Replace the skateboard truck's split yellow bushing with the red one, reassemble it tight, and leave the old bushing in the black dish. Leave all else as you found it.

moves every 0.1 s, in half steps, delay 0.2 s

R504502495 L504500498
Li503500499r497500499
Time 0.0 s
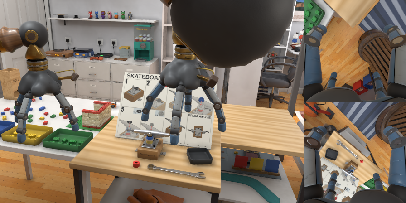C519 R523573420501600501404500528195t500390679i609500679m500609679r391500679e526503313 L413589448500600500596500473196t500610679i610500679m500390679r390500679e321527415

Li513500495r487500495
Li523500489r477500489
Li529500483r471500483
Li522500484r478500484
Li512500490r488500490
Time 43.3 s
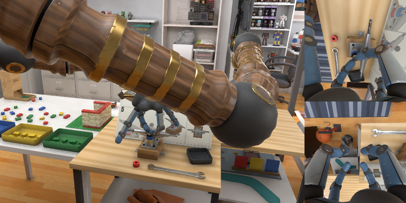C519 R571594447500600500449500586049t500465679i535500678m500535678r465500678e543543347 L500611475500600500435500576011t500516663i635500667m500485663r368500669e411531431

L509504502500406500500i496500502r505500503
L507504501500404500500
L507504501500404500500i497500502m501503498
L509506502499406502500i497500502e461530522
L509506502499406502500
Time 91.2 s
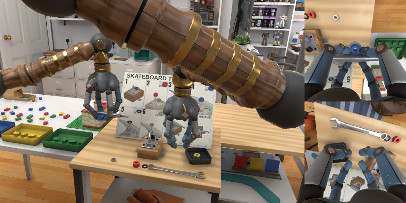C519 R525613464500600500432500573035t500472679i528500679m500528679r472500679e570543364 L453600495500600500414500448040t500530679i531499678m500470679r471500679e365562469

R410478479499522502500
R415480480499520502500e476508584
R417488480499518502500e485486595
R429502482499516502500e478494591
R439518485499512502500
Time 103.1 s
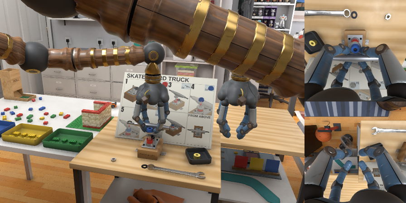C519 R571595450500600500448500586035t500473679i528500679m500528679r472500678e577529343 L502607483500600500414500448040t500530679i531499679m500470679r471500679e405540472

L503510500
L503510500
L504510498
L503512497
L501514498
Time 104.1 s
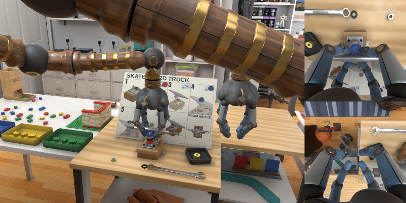C519 R571595450500600500448500586035t500473679i528500679m500528679r472500678e577529343 L502612483499600500414499448040t500530679i531499679m500470679r471500679e405542471

L504512498
L503510500
L503508500
hold
hold
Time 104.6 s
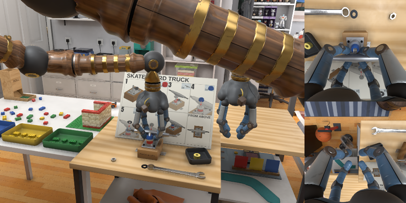C519 R571595450500600500448500586035t500473679i528500679m500528679r472500678e577529343 L502615483500600500414500448040t500530679i531499679m500471679r471500679e405543470

Lt500494498i493499497m501508497r508502497
Lt500501500i499500500m500501500r501500500
Li501500500m500499500r499500500
Lt500501500i502500500m500498500r499500500
Lt500502499m500498499r498500499
Lt500503500i503500500m500497500r497500500
Lt500509500i509500500m500491500r490500500
Li511500500m500490500r490500500
Li506500500
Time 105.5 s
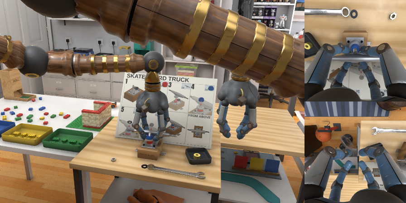C519 R571595450500600500448500586035t500473679i528500679m500528679r472500678e577529343 L502615483500600500414500448047t500534679i534499679m500467679r468500679e405543470

Li501500500m500497500
hold
hold
L503498500
L503486500
L503472500
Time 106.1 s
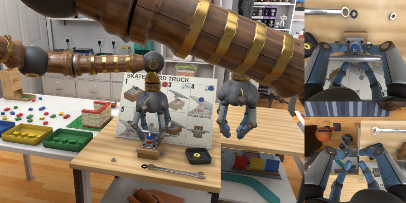C519 R571595450500600500448500586035t500473679i528500679m500528679r472500678e577529343 L502615483500600500414500448064t500542679i542499679m500458679r458500679e405543470

L503458500e455490528
L502452488e454488529
L497454469500504500500
L495468451500506500500
L493484444499506502500
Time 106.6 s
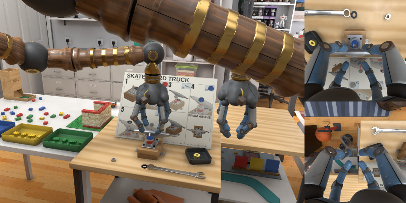C519 R571595450500600500448500586035t500473679i528500679m500528679r472500678e577529343 L501606482500600500414500448064t500542679i542499679m500458679r458500679e404539472

L491498445499506502500
L492504451
L494504458499504502500
L496504465e454514514
L499504476
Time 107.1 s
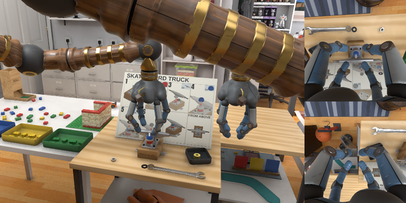C519 R571595450500600500448500586035t500473679i528500679m500528679r472500678e577529343 L499601469500600500412500453064t500542679i542499679m500458679r458500679e402543472

L502504488
hold
hold
L503502500
Lt500503501i505501502m500497501r495500502
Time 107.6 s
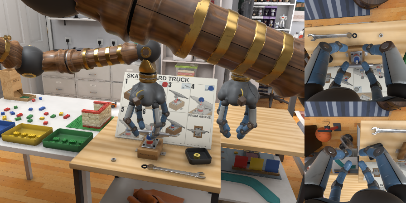C519 R571595450500600500448500586035t500473679i528500679m500528679r472500678e577529343 L498601463500600500411500454064t500542679i542499679m500458679r458500679e402543471

Lt500520505i522501505m500480504r479500505
Lt500540505i559500503m500456504r441500503
Lt500553500i581500488m500443499r419500488
Lt500546495i569500480m500453495r431500480
Lm500472494r460500481
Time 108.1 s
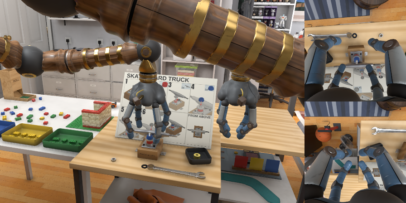C519 R571595450500600500448500586035t500473679i528500679m500528679r472500678e577529343 L497601463500600500411500454125t500572685i582500685m500428685r418500686e402543471

Lt500511497i517500489
Lt500504499i512500491m500496499r487500490
Lt500502499i509500493r489500492
Lt500495499i508500494m500503500
L501506493t500488500m500509500
